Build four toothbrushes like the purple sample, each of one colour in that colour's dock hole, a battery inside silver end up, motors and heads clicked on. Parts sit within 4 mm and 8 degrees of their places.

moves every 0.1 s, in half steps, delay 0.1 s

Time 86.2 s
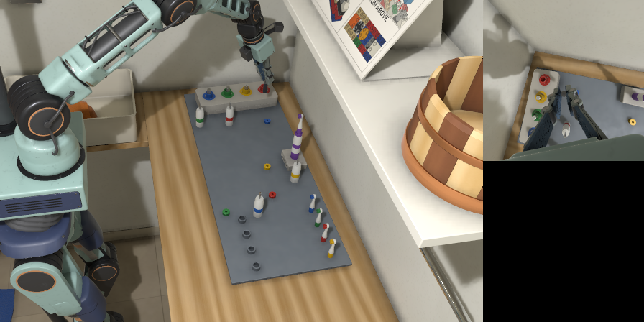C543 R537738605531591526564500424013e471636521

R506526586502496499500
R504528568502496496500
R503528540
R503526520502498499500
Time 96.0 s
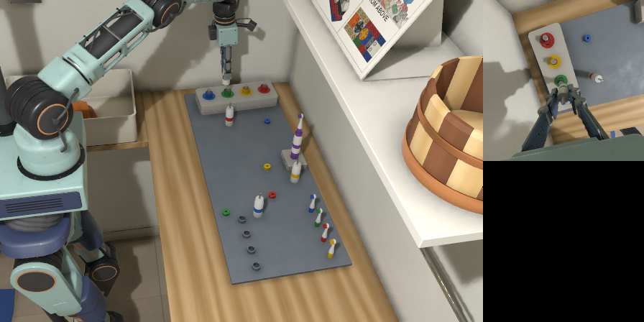C543 R506744617508600501522500402023e460651542

R502516503
R501510502
hold
hold
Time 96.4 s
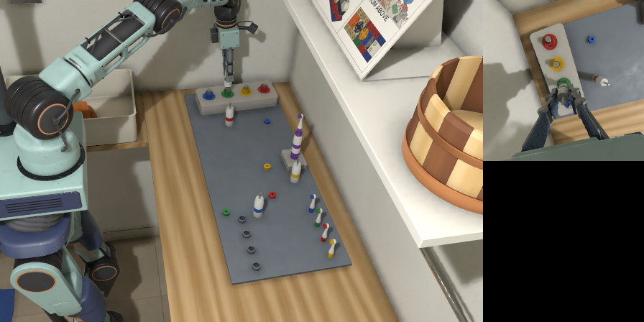C543 R507747618509600502522500402023e460653543

hold
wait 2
R500502500
R500504500499500498500
R500506500
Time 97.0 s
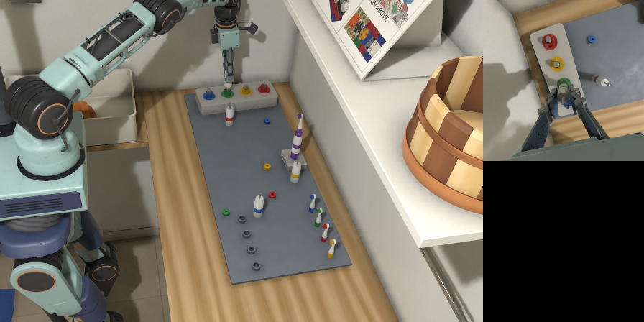C543 R507747618509600502522500402023e460653543

R497508500
R499510498
R500508500
R500508500
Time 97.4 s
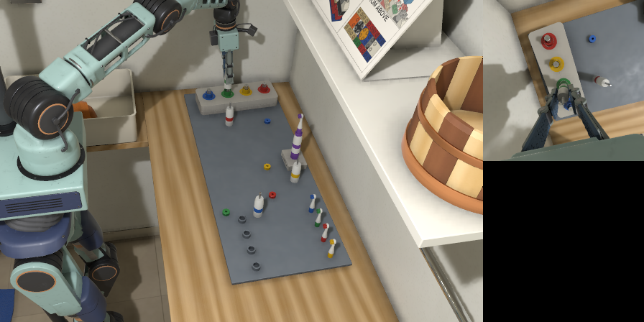C543 R507749618509600501522499402023e460654543

R500508500
R500508500
R501508502
R500508500
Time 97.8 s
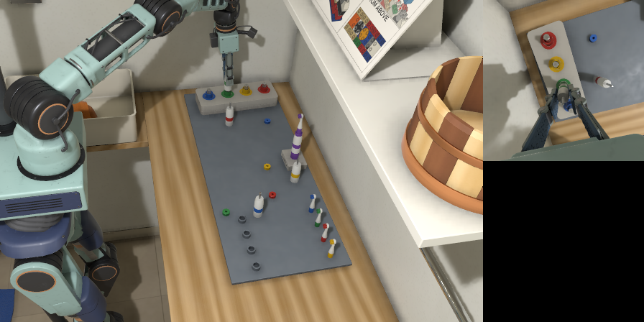C543 R507751618509600501522499402023e460655543

R500508500
R500506500
R500508500
R499512498
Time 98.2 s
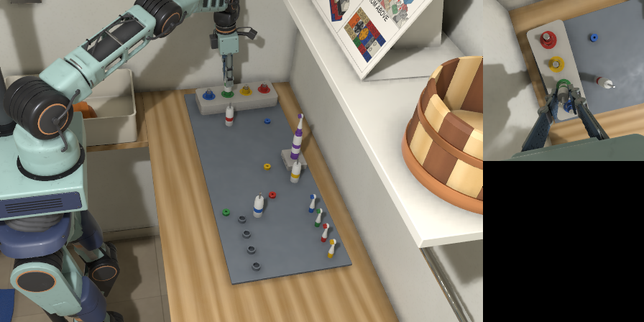C543 R507752618509600502522499402023e460656544

R499514498
R499518498
R499520498
R499524498
R499528498
R499530498
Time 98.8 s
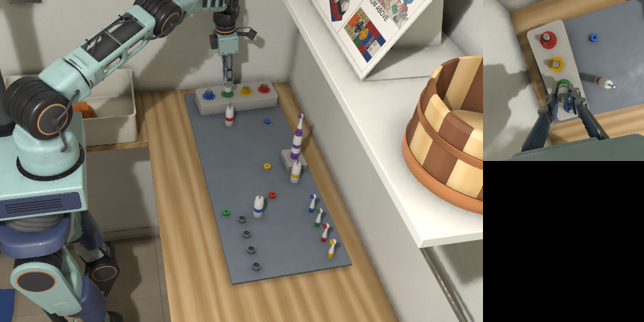C543 R507752618510599502522500402023e460656544

R498534497
R498534497497500502500
R498538497
R498540497
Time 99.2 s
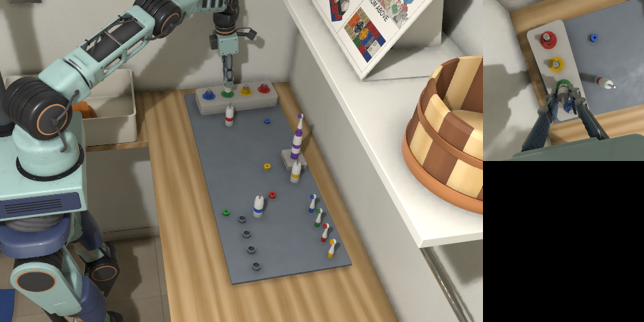C543 R507752618510599502522500402023e460657544

hold
hold
R499520498
R500504500497500502514
R500502500
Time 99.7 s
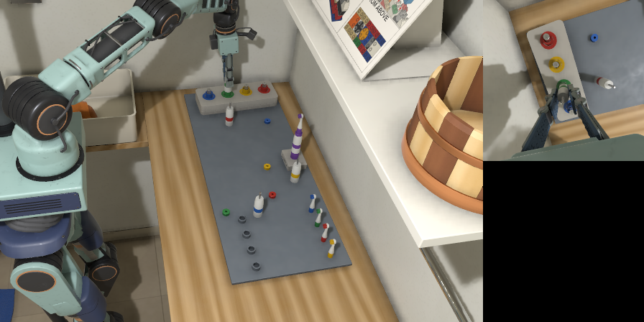C543 R507752618510600501522499402023e460657544

R500500500
hold
R500496500
R500490500
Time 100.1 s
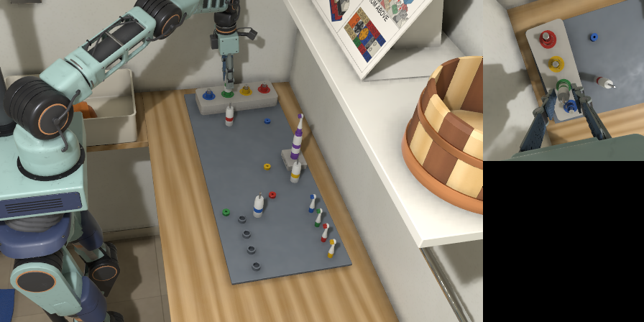C543 R507752618509600501522499402037e460657544

R500478500
R500458500
R500440500
R500426500
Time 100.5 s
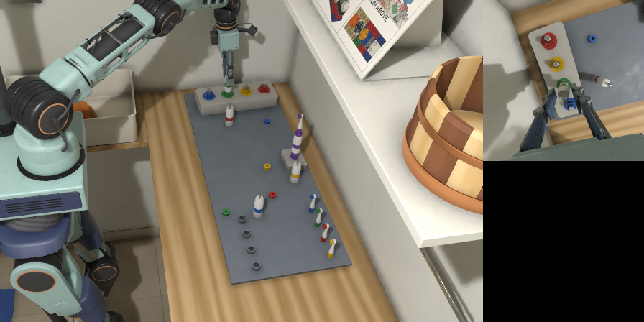C543 R507747618509600501522499402037e460654544

R500428497502500499500e501462484
R500444487502500496500
R502464473501500492500
R505490454503500488500
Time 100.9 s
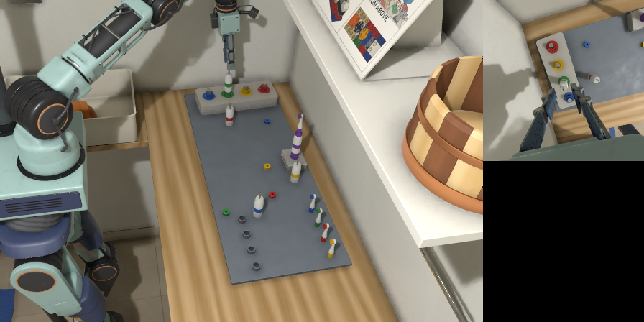C543 R507733617511599502522499402037e459645540

R504512434504500482500
R505534418504500476500
R504546414506500472500
R501554423506500475500
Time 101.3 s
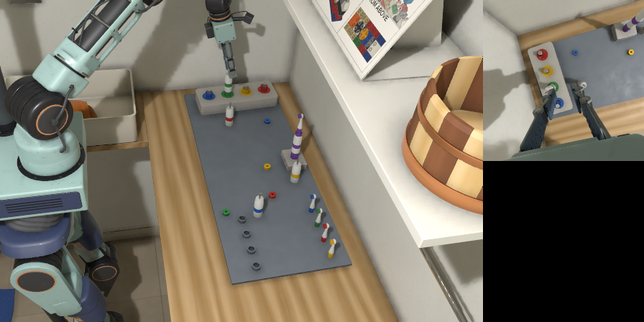C543 R508734604524597505522499402037e456627531

R501550439504500482500
R500542464501500489500
R501532484499500493500
R498520494
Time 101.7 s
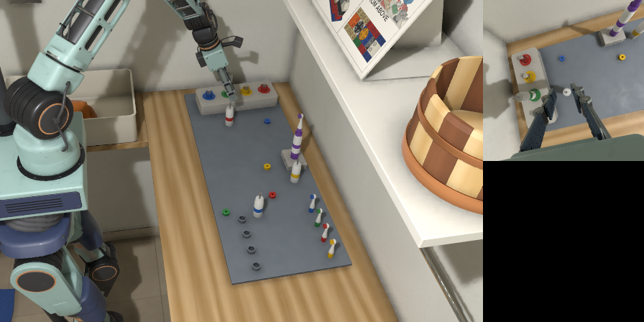C543 R508745590539592509522500402037e448621531

hold
R500502500
hold
hold
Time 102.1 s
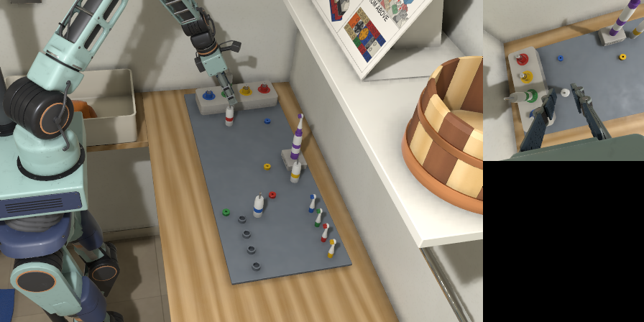C543 R508747590540591508522499402037e447621532

hold
R500508500
R500518503503500500500
R500534503
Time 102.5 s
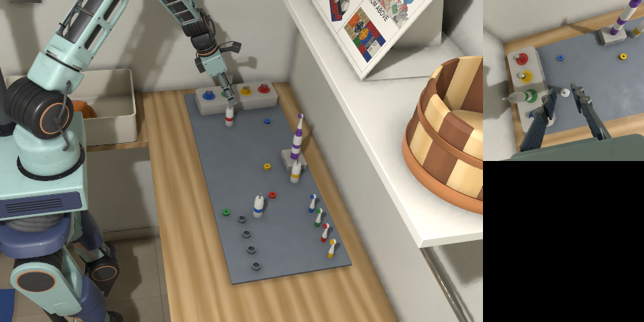C543 R508749590539592509522500402037e448622533

R498546501
R500558500
R502562499e506538528
R500552500e504532522
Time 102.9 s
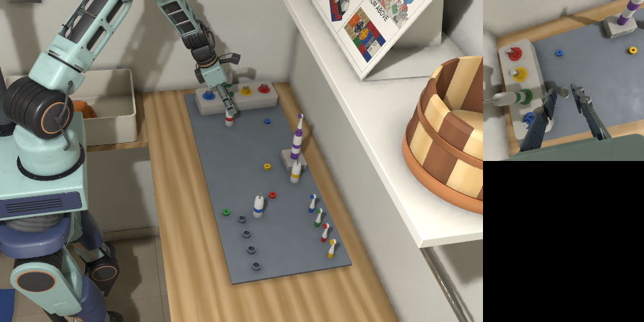C543 R508759590539592509522500402037e448627537

R500534500e501522517
R500518500e500512510
R502508499e500504503
Re498502501
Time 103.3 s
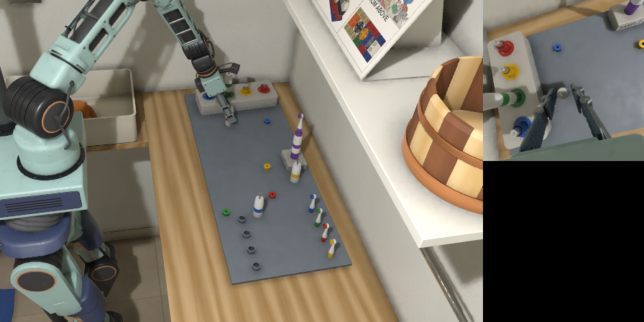C543 R508766590539592509522500402037e449633540

hold
hold
R498500501500498500472
hold
hold
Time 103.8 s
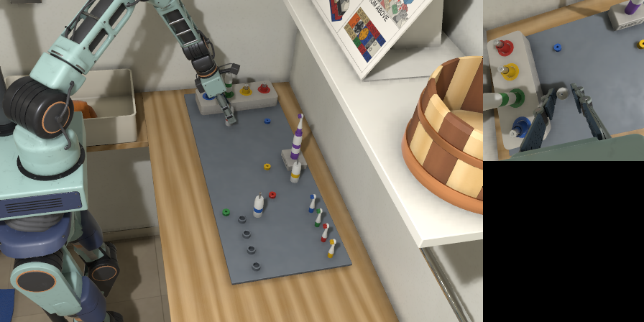C543 R508766590539592509523500403032e449633541

hold
hold
hold
hold
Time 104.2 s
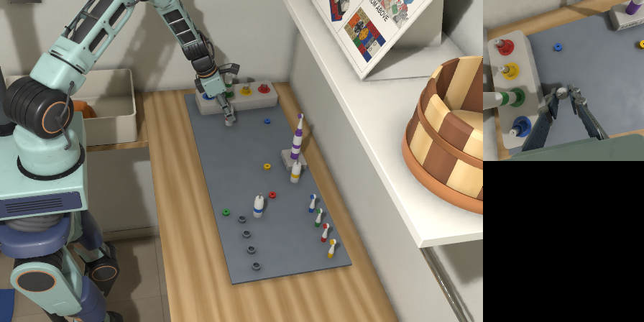C543 R508766590539592509523500403023e449633541

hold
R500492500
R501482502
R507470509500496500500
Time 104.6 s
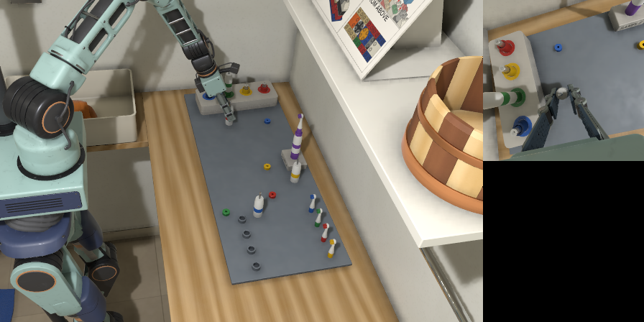C543 R508764591539591510523500403023e449632540

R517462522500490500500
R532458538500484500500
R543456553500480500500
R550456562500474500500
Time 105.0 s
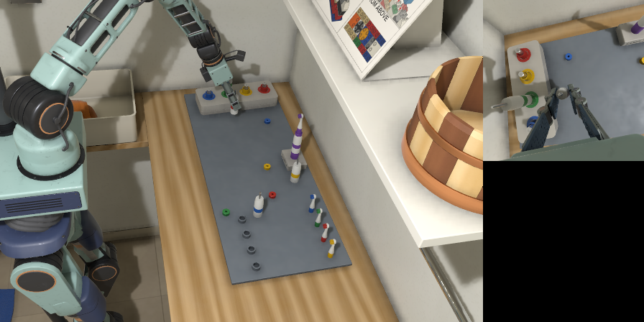C543 R515755598538591513533500406025e455631535

R554456567502470499500
R557456570503466500500
R557460570503466500500
R555468568502470499500
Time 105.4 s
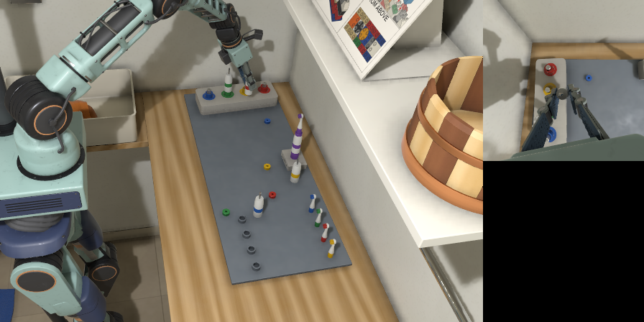C543 R527746613533592522555500416023e466640531

R551478566502474499500
R544494554500480497500
R535508539503488498500
R520516525503492498500
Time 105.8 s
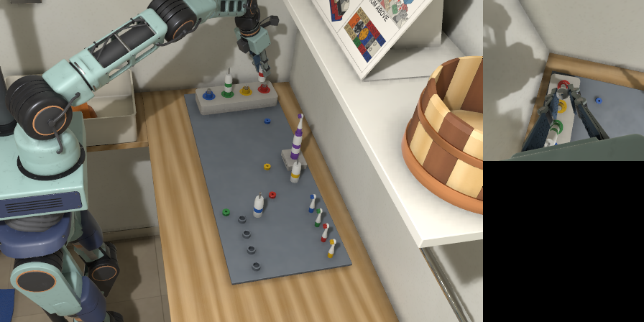C543 R536744624530592527566500425023e470656534

R510518513
R504512505
R501506502
R500502500
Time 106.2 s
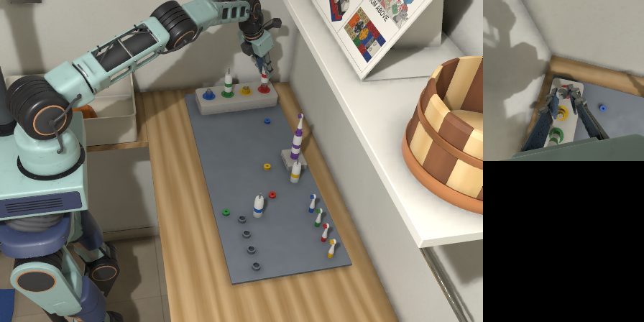C543 R538747626530591528568500426023e470660536

hold
R500500500
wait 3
R500502500
R500504500
R500506500
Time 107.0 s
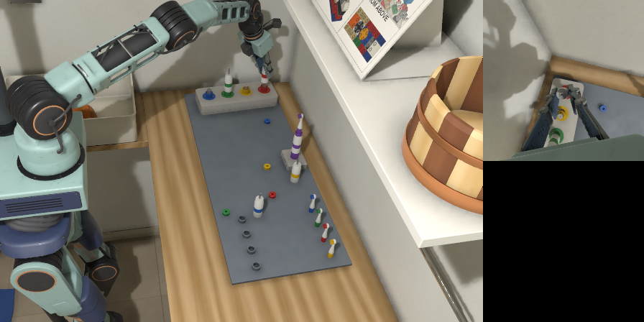C543 R538747626530591528568500426023e470660536

R500510500
R500512500
R500510500
R500506500
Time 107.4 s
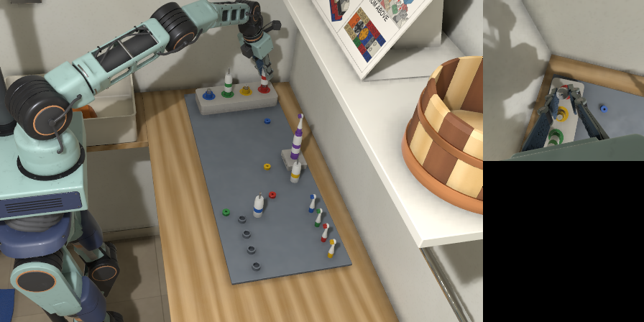C543 R538749626530591528568500426023e470661536

hold
hold
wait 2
R502504499
R502506499
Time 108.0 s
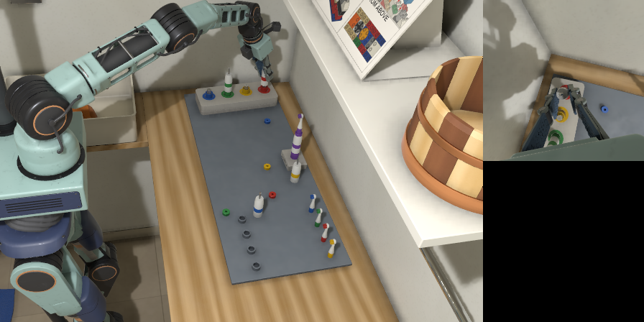C543 R538750626530591528568500426023e470662536

R500506500
R500506500
R500506500
R500506500
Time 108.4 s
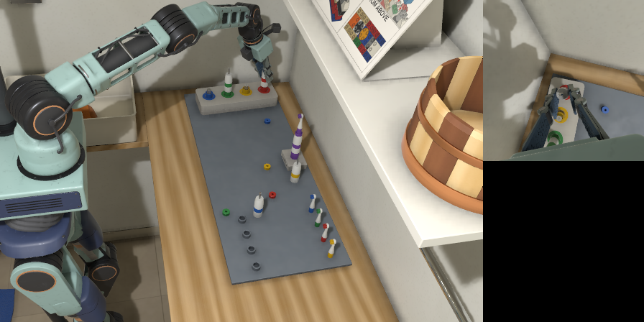C543 R538752626530591528568500426023e470663536

R500508500
R500510500
R499514498
R499516498
